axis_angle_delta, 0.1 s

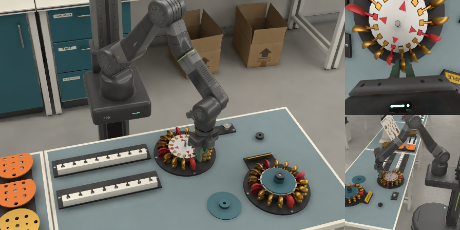R 555 226 49, 1 0 -100, -40 92 0, 14. Base. Camera 1700 -256 1313, -72 23 -65, 27 96 3

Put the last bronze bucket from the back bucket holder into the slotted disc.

position: -0.1 -0.1 -0.1; rotation: -0.18 -0.96 0.19 0.4; gripper: 0.0
